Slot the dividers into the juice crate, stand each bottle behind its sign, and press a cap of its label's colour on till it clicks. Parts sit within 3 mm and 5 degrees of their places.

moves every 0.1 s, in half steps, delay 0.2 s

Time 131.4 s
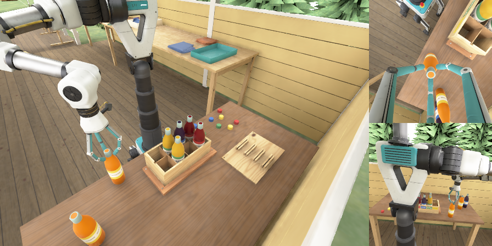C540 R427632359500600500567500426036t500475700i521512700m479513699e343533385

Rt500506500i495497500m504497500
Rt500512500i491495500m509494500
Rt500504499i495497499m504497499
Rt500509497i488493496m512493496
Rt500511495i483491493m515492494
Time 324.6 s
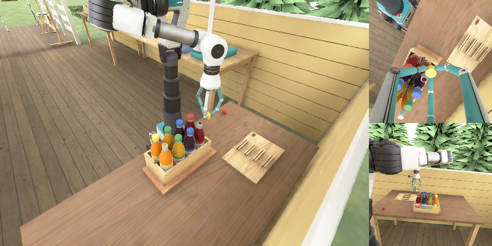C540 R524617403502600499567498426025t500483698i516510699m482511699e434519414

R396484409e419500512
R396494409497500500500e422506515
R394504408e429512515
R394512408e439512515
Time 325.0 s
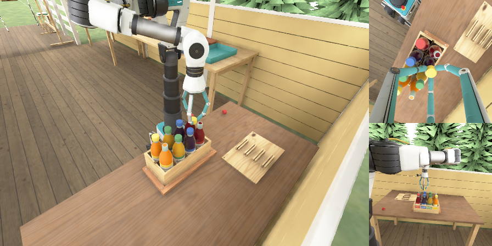C540 R507614387502600499567498426025t500483698i516510699m482511699e420519416

R397516410e448516514
R405520416t500517494i474485488m526485489e459516512
R424522432e471516509
R444524451e484510505
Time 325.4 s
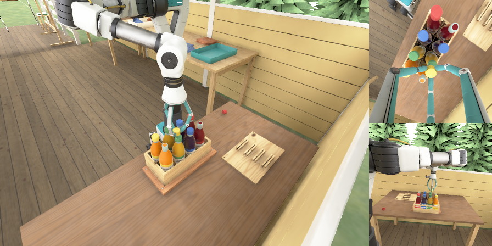C540 R490616372502600498567497426025t500483698i516510699m482511699e410521418

R469516475e493506502
R485508489e496504502
hold
hold
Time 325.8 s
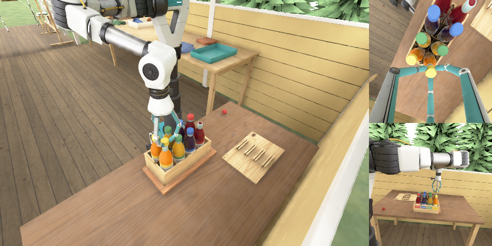C540 R482620365502600498567497426025t500483698i516510699m482511699e408522419

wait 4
R502496504
hold
hold
R504498505
R502500507
R502502507
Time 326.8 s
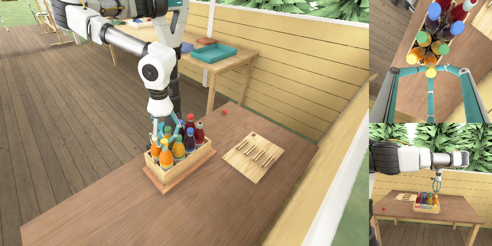C540 R482620365502600498567497426025t500483698i516510699m482511699e408522419

R502504507501500498500
R501508506
R501510506t500516495i474485489m527486489
R499514504
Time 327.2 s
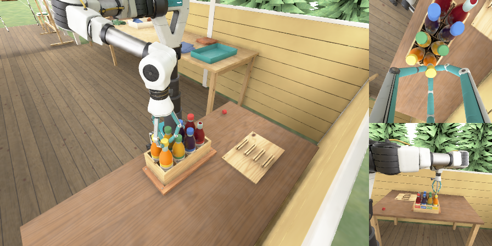C540 R483621366502600498567497426025t500483698i516510699m482511699e409522419

R499514504
R500514503
R502514504
hold
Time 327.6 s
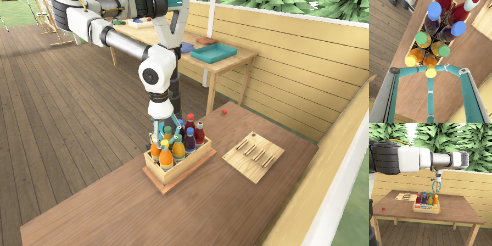C540 R483623366503600498567497426025t500483698i516510699m482511699e409524418

hold
hold
hold
Rt500508498i487492495m514493495
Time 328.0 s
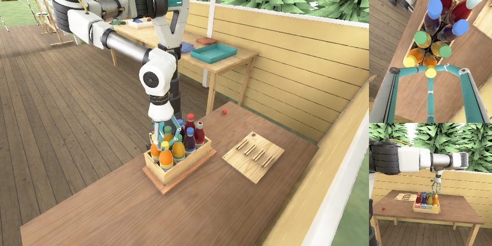C540 R483625366503600498567497426026t500482698i516510699m482511699e409524418

R500498503t500499500i500500501m500500501
Ri501500500m499500500
Rt500499500i501501500m499501500
Rt500499499i501501499m499501499
Rt500498500i502501500m498501500
Rt500497500i502501500m498501500
Ri502501500m499501500
R500492503t500497501i502501500m501500500
R500486503i502501500m500499500
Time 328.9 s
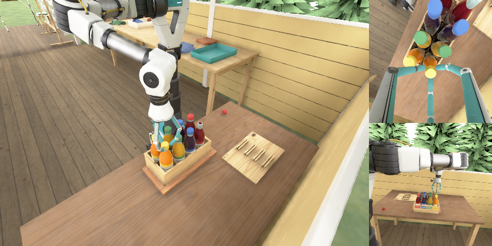C540 R483625366503600498567497426034t500478698i520512699m478513699e409524418

R502474501499500502500
R503464500502500504500t500499500i501500500
R503464500504500505500
Rt500499500
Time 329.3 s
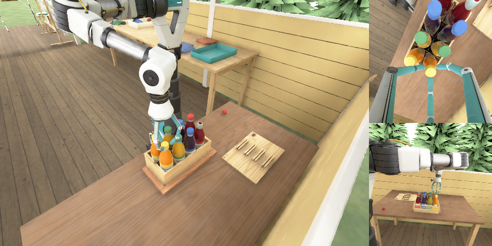C540 R483622366502600499567498426036t500476699i521513699m478512699e409523418

hold
hold
R500496503
hold
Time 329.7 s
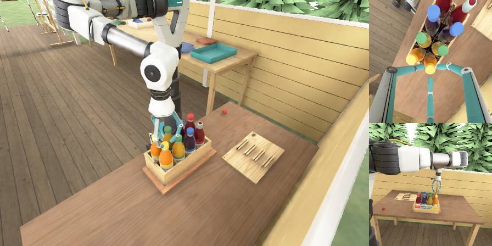C540 R483620365500600500567500426037t500475699i522513699m478512699e410522418

Rt500506501i494496501m506497501
Rt500505501m505497501
Rt500506501i494496501m506497501
Rt500508500i492496500m507496500
Rt500508499i494496499m507496499
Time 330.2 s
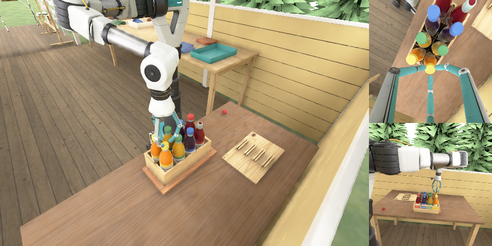C540 R483620365500600500567500426026t500480700i516509700m483510700e411522418

Rt500506499
hold
Ri499500500m501500500
hold
hold
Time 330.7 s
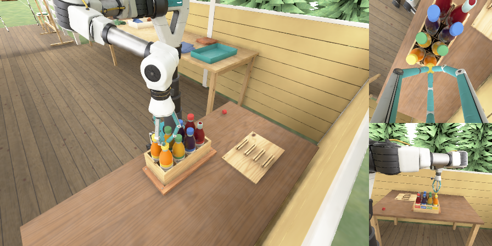C540 R483620365500600500567500426009t500489699i509505700m491506699e411522418

hold
hold
R499498502
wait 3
R500504503
R499512502
R499520502
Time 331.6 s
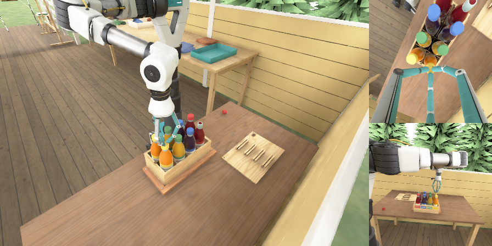C540 R483620365500600500567500426009t500489699i509505700m491506699e411522418

R499522502
R499530504
R499536504i501501501m500500501
R498536503t500501501
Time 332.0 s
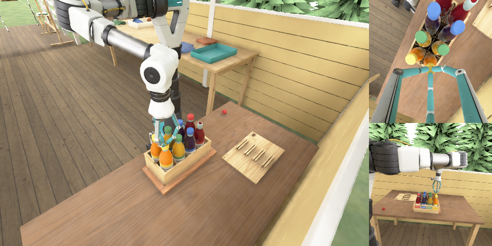C540 R483621365501600500567499426009t500489699i509505699m491505699e411523418

R498534503t500502502i501502502m500501502
R498524503
R498512503t500501501e500498500
R499502502
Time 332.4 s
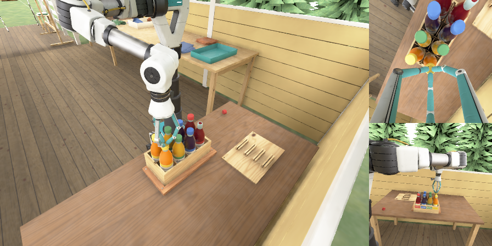C540 R483621365500600499567499426008t500490699i509506699m491506699e412524418

R500494503
R499492504
Ri501502501m499501501
hold
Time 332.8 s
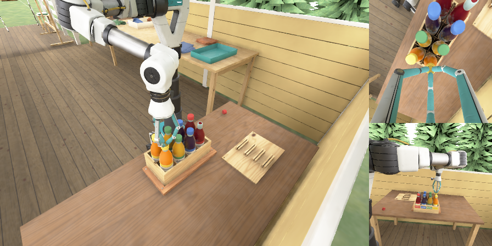C540 R483621365500600500567500426008t500490700i509505700m491505700e411523418

Ri501501501m500500501
hold
hold
hold
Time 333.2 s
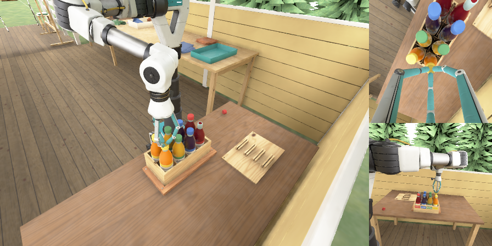C540 R482621365500600500567500426010t500490700i511507701m490506701e411522418

Rt500499500i498498498m500499498
Rt500494500i503501498m495502498
Rt500488499i508504498m490505498
Rt500485500i513507500m487508500
Ri510505500
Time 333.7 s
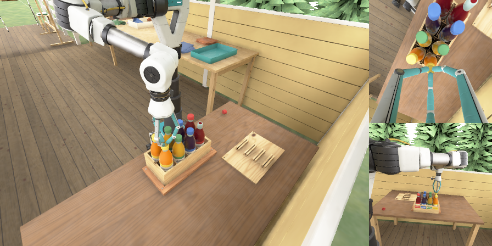C540 R482621365500600500567500426011t500488700i510507700m490506700e411522418

Rt500495500m495503500
hold
hold
R500498503
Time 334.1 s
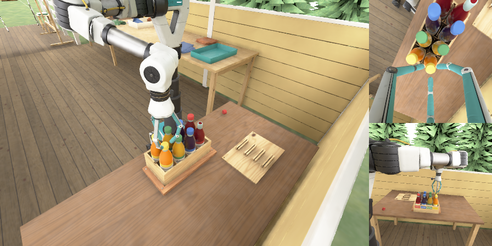C540 R483621365500600500567500426041t500473700i523513700m477513699e411522418

R500504503
R502512504
R501518506
R501520506
R501516506
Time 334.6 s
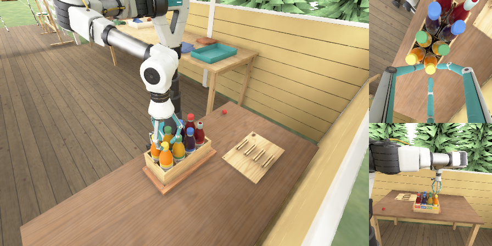C540 R483622365500600500567500426041t500473700i523513700m477513699e411523418

R501512506
hold
hold
hold
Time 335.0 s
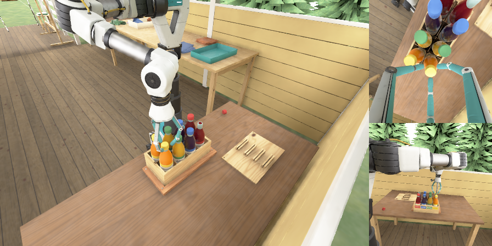C540 R483625365500600500567500426041t500473700i523513700m477513699e411524418

hold
Rt500505500i496497500m504497500
hold
Rt500505500i496498500m504498500
Rt500505500i495498500m504498500
Rt500505500i495498500m504498500
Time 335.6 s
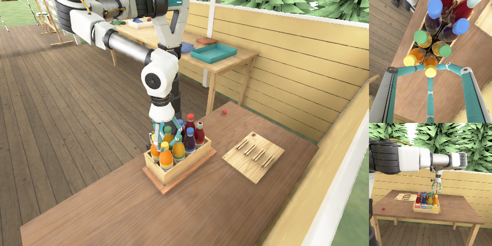C540 R483625365500600500567500426032t500478700i520511700m480511699e411524418

Rt500505500i495497500m500500499
Rt500508497i489494496m511494496
Rt500517494i479488491m523487491
Rt500517493i478487490m524486491
Rt500516494
R500494503
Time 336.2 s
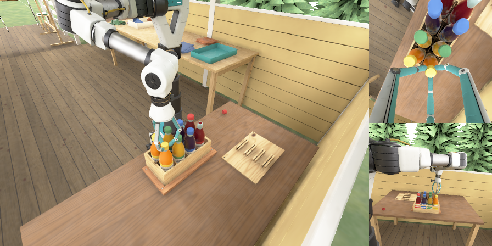C540 R483625365500600500567500426025t500482699i516509699m482510699e411524418

R500490500498500499500m522487492
R500488500497500498500
R501486498495500496500t500517494i477487490m524486490
R502486501495500496500t500520493i474485489m527485489
R502488501t500522492i471484487m530483487
Rt500523492i470483486m531482486
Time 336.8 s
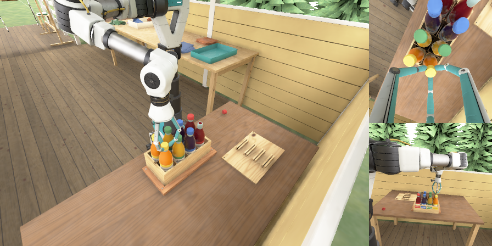C540 R483625365501600499567498426025t500482699i516510699m482510699e410524418

hold
Ri470482486
hold
hold
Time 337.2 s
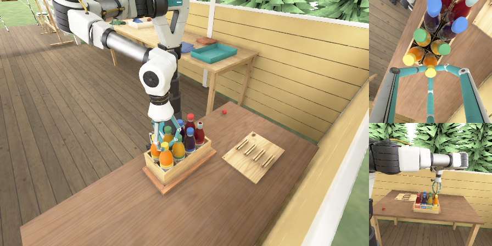C540 R483624364502600498567497426025t500483699i516510699m482510699e409524418

hold
hold
hold
hold
